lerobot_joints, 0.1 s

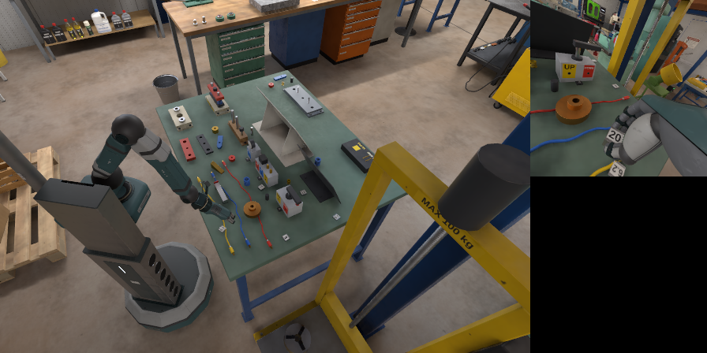R joints 89 29 135 -25 29, 100 -466 77, 30 -12 -95, -37 -93 0, 23, tips 15 27 124, 21 65 125, 4 65 125. Torso joints 719. Base. Camera -563 -761 1226, 62 11 -77, 17 -99 0
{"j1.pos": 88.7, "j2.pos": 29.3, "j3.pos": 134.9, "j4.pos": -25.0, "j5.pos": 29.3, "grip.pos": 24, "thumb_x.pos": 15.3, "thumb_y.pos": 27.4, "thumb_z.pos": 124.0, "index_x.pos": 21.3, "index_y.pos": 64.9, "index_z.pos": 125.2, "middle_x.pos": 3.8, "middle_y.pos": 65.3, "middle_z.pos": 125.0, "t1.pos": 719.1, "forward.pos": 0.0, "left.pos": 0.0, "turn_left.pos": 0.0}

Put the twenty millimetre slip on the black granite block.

{"j1.pos": 88.6, "j2.pos": 22.8, "j3.pos": 135.5, "j4.pos": -19.0, "j5.pos": 29.3, "grip.pos": 8, "thumb_x.pos": 17.2, "thumb_y.pos": 46.0, "thumb_z.pos": 117.7, "index_x.pos": 20.7, "index_y.pos": 52.1, "index_z.pos": 121.2, "middle_x.pos": 4.1, "middle_y.pos": 58.5, "middle_z.pos": 122.4, "t1.pos": 719.0, "forward.pos": -0.3, "left.pos": 0.0, "turn_left.pos": 0.0}
